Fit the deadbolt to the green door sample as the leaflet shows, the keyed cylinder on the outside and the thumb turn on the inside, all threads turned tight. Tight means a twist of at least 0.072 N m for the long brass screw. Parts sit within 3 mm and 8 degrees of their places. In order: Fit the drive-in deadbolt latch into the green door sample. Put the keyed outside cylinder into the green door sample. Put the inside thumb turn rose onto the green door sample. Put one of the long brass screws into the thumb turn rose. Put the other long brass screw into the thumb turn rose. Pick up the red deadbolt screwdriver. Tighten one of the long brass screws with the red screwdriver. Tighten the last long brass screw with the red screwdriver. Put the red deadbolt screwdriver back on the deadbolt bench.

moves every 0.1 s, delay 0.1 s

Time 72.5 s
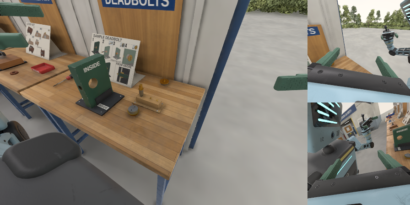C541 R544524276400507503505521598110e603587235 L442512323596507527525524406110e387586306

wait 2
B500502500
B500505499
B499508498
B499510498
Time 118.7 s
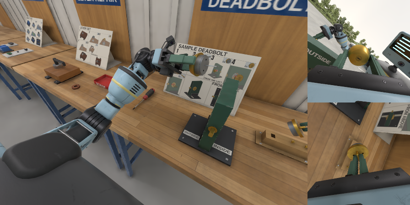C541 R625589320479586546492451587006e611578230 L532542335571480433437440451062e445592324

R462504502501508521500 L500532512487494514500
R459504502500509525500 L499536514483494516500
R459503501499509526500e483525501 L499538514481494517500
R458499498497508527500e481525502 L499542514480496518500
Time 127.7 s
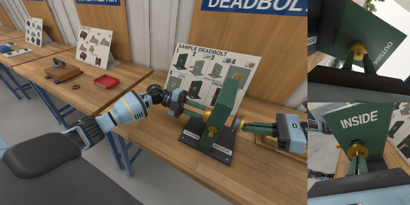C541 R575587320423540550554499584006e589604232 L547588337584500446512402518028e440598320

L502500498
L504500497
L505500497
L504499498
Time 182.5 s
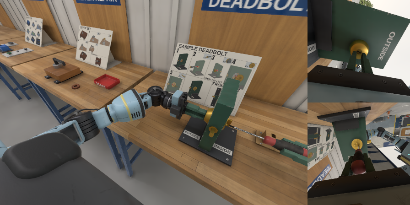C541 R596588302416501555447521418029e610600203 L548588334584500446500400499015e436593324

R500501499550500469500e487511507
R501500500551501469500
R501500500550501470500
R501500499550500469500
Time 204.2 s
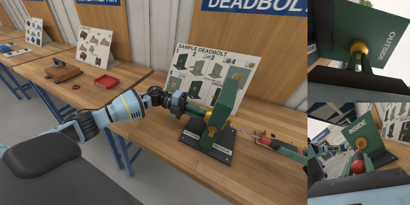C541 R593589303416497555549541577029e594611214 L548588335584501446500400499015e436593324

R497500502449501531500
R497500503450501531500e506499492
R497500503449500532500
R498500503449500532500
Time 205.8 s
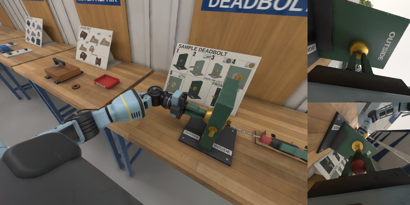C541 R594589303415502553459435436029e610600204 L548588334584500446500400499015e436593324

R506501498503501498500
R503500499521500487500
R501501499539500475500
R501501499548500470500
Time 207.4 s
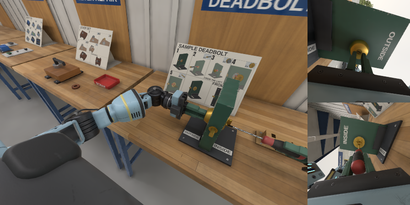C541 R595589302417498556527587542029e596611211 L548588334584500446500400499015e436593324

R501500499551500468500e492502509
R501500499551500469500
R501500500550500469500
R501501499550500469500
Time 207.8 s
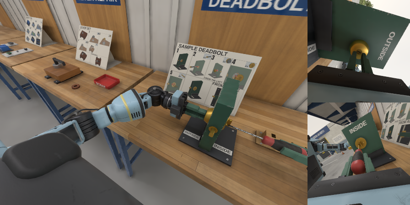C541 R595588302416497554554504584029e593611216 L548588334584500446500400499015e436593324

R501501499550500468500e494499508
R501501500550500469500
R501500500546500471500
R501500499529500482500
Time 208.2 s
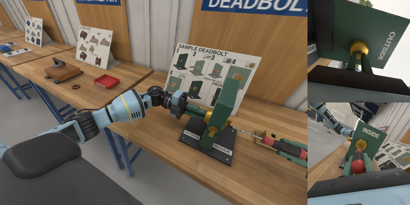C541 R595589302415498552536425556029e592611219 L548588334584500446500400499015e436593324

hold
hold
hold
hold
R499500501
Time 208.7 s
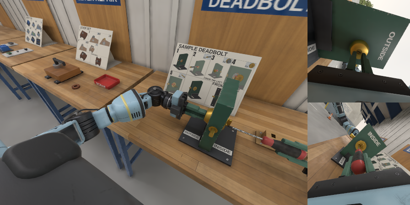C541 R595589302415499552527413542029e592611219 L548588334584500446500400499015e436593324

R497500502
R496500503
R496500503498500502500
R496500503486500509500
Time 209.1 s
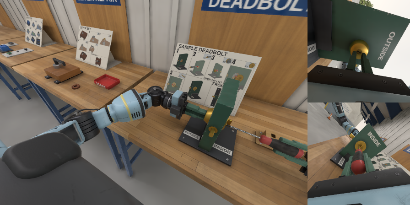C541 R594589303415498552527414542029e591611219 L548588335584501446500400499015e436593324

R496500503473500517500e497502500
R496500503466500521500e497502499
R496500503465500522500e499503497
R496501503466500522500e500503496
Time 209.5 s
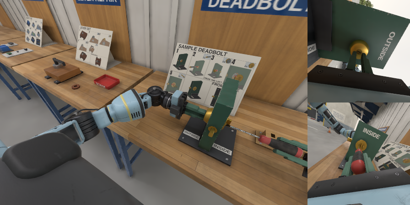C541 R594589304415498553545446571029e591611219 L548588335584501446500400499015e436593324

R496501503465500522500e499503496
R496500503465500522500e499502496
R496500503465501522500e500502495
R496500503464501522500e500502494
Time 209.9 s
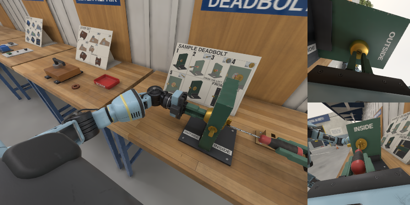C541 R593589303416497554553511584029e592612217 L548588335584501446500400499015e436593324

R496500503465501522500
R496501503465501522500
R496500503465501522500
R496500503465501522500
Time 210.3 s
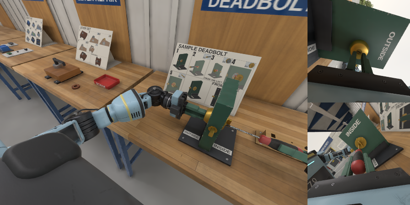C541 R593589303417498555540566563029e594611214 L548588335584501446500400499015e436593324

R497500503465501522500
R497500504465501522500e502500497
R497500504465501522500e501499498
R497500504465501522500e503499496
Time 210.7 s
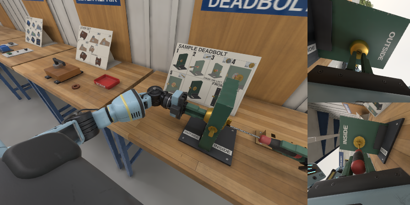C541 R593589303417499556516595526029e595611212 L548588335584501446500400499015e436593324

R497500504465501522500e505498495
R497500504465501522500e505498495
R497500504465501521500e505497496
R497500504465501522500e505497496
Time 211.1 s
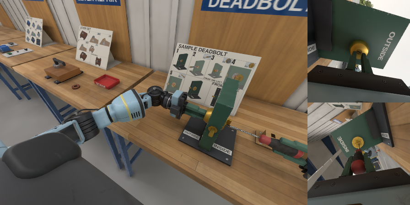C541 R593588303417500556483595475029e598609210 L548588335584501446500400499015e436593324

R497500504465501522500e505497496
R497500504465501521500e506496497
R497500504465501521500e505496497
R497501504473501516500
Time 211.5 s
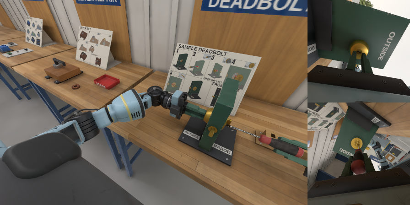C541 R593588303416502555456556430029e602607209 L548588335584501446500400499015e436593324

R497501503482501511500
R500500500504500498500 L500500500500500500500
hold
R500500500
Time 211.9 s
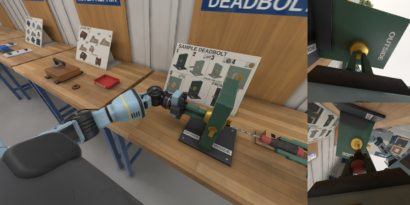C541 R593588303416502554454552428029e602606208 L547588335584501446500400499015e435593324

hold
hold
R499500501495500503500
R497500502491500505500
R497500502493500504500
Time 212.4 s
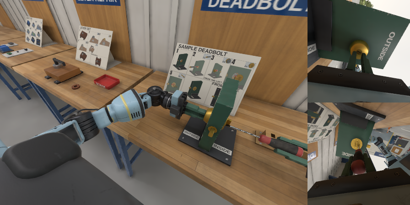C541 R593588304416502554453547425029e602606208 L547588335584501446500400499015e435593324

hold
hold
R497500502496500502500
R497500502493500504500
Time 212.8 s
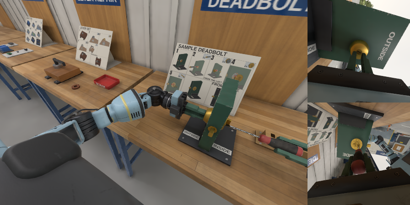C541 R593588304416502554451541423029e603606208 L547588335584501446500400499015e435593324

R497500502494500503500
hold
hold
R498500501503500498500
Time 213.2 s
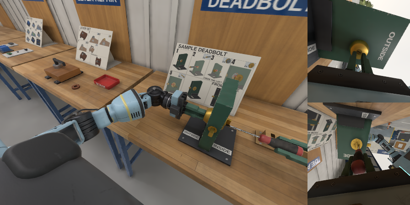C541 R593588304416502554450537421029e603606208 L547588335584501446500400499015e435593324

R500500500507500495500
R504500497507500496500
R508500495504500498500
R512500493
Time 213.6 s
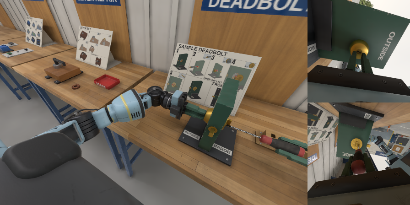C541 R595588302416502554453545425029e603606207 L548588335584501446500400499015e435593324

R512500492504501498500
R508500494520501488500e496504500
R503499497538501476500e491508504
R500499500546501471500
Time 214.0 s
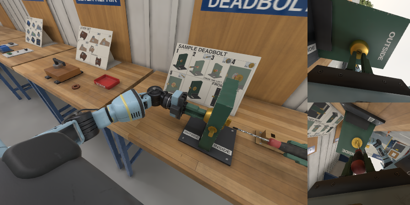C541 R598588300417502556463574443029e602607207 L547588335584501446500400499015e435593324

R499500500546500471500
R500500502546500471500
R502500504546500472500e491503512
R503499504546500472500e491502514
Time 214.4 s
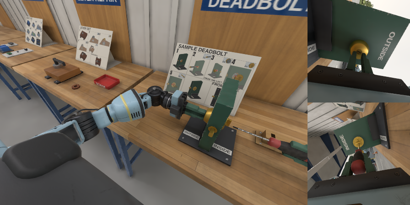C541 R599588301417499556503600506029e599609210 L547588335584501446500400499016e435593324

R502500504547500471500e493501513
R502500504546500471500e495500511
R502500504546500471500e496498511
R502499504546500471500e496497511
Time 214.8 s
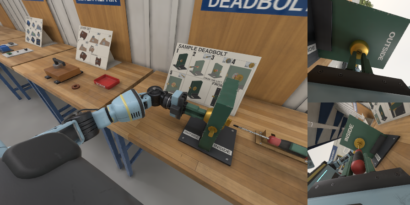C541 R600588302417498555538570560029e597609214 L547588335584501446500400499015e435593324

R503500504546500472500e497497511
R503500504547500471500e498496511
R502500505546500471500e498496510
R502499504546500472500e499495510
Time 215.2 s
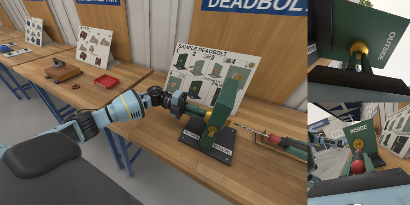C541 R601588304416497553554495584029e595607219 L547588335584501446500400499016e435593324

R502500504546500472500e499495509
R502500503546500471500e499495508
R501500503544501473500
R497500503528500483500
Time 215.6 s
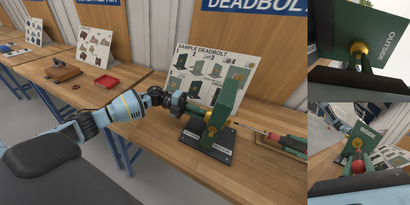C541 R602588306415499552535425556029e595605223 L547588335584501446500400499015e435593324

R494500504510500494500e501500499
R494499504e502500497
R495500503e502501497
hold
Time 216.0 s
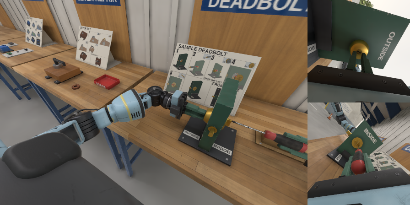C541 R600588307414499552527413542029e595605223 L547588335584501446500400499015e435593324

hold
hold
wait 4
R498499501
hold
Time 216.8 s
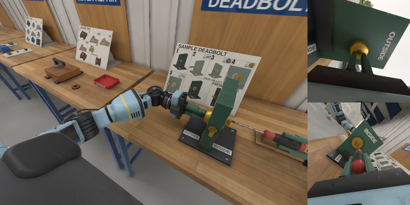C541 R599588308414499552527414542029e595605223 L547588335584501446500400499015e435593324

hold
hold
R499501502
R497502504
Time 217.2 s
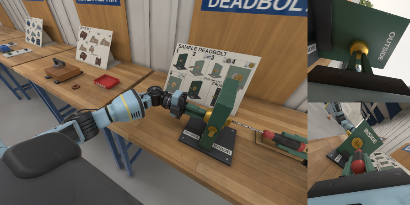C541 R599588308414499552527414542029e595605223 L547588335584501446500400499015e435593324

R495501504
R494500504497500502500
R494500503479500513500
R493500504460500525500
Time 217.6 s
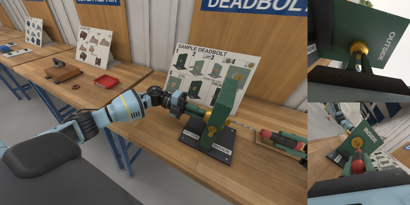C541 R598589309415499552530417547029e594606224 L547588335584501446500400499015e435593324

R493500504451500531500
R493500504450500532500
R493500504450500532500e499503496
R493500504451500531500e498503497
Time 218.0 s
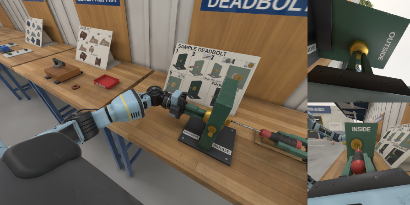C541 R597589309416497554553487583029e596606221 L547588335584501446500400499015e435593324

R493500504452500530500e500503495
R493500504451501530500e502503493
R493500504451501530500
R494500504452500530500
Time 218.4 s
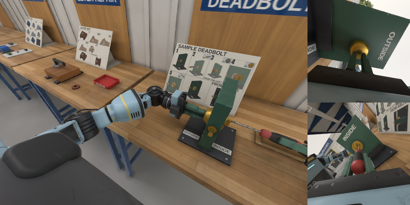C541 R597589309417498556541566563029e597606218 L547588335584501446500400499015e435593324

R494500505451500530500
R494499505449501531500
R494499504449501531500e505498495
R494499504449501531500e505497497
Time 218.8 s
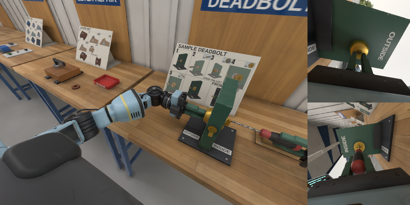C541 R597588309417500556493599489029e601605215 L547588335584501446500400499015e435593324

R495500504450500531500
R495500505449500532500
R495500504449501531500
R495499504449501531500
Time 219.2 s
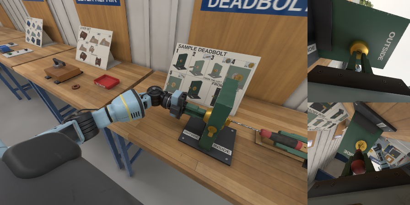C541 R597588309417502555458562434029e604602213 L547588335584501446500400499015e435593324

R495500505449501531500e506493500
R495500505449500532500e505493502
R495500505449501532500e506493500
R495500504450501531500e506493499
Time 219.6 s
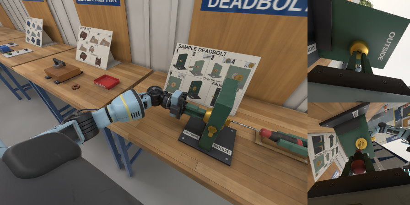C541 R597588309415503553449467420029e609597212 L547588335584501446500400499015e435593324

R495500504464501522500
R495500504484501510500
hold
hold
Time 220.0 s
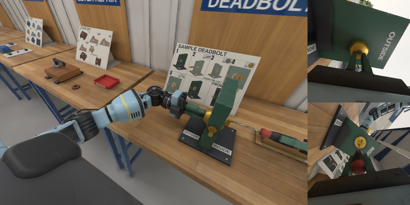C541 R597588309415503552459435436029e610596212 L547588335584501446500400499015e435593324

R499500502501501499500
R502500499502501499500
R503500499503501498500
R503500499506500497500
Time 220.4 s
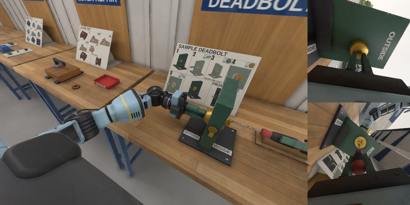C541 R598588309415503552458437435029e610596211 L548588335584501446500400499015e436593324

R503500499520500488500
R501501498536500478500
R500500498546500471500
R500500499550500469500e491510503
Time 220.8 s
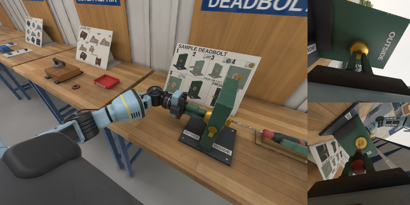C541 R599589308415503553448477418029e609597211 L547588335584501446500400499015e435593324

R500500500550500469500
R500500500550500469500
R500499500550500469500
R500500500550500469500
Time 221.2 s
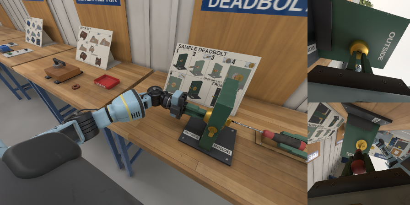C541 R599588308417502555458561433029e606601212 L547588335584501446500400499016e435593324

R500500500550500469500e489509505
R499500500551500469500
R499500500551500469500
R500500500551501469500
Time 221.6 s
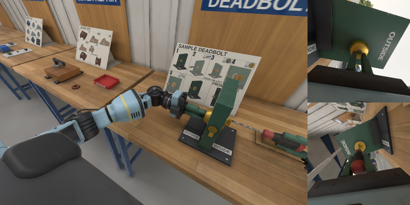C541 R599588308417500556498600498029e602604214 L547588335584501446500400499015e435593324

R500500500550501469500
R500500500551500469500e491503509
R500500500550500469500
R499500500551500469500
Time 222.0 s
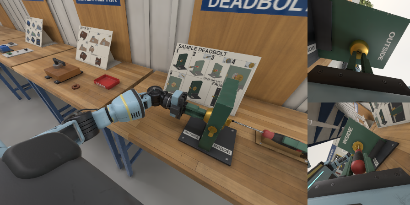C541 R599588308417497555540565564029e599606217 L547588335584501446500400499015e435593324

R500499500550500469500
R500499500550500469500e495499509
R500500500551501469500
R499501500550501469500
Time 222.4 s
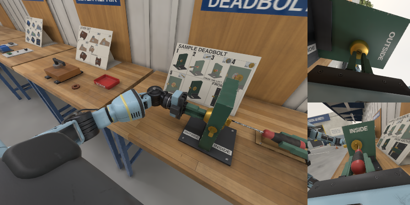C541 R599588308415496553553482583029e596606221 L547588335584501446500400499015e435593324

R500500500550500468500
R500499500547500470500
R500499501529500482500e497499506
R500500500511500494500
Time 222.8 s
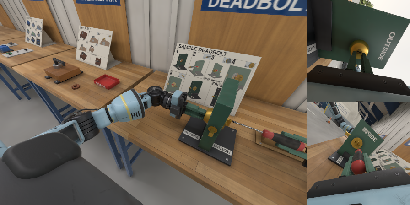C541 R599588308414499552529416546029e596605223 L547588335584501446500400499015e435593324

hold
hold
R500500500
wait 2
R499501501
R498502502
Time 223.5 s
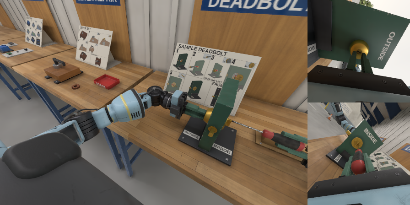C541 R599588308414498551527413542029e595605224 L547588335584501446500400499016e435593324

R496501503
R495500504496500502500
R495500503479500513500e505499494
R496500502460500525500e507499490
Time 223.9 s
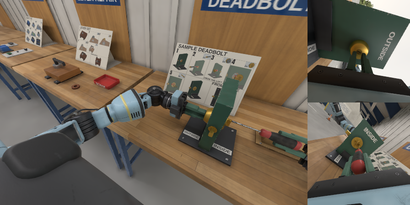C541 R598589309414498552534422552029e595605223 L547588335584501446500400499015e435593324

R496500502451500530500e505501491
R496500503449500531500
R496500503449500532500
R496500503449500532500
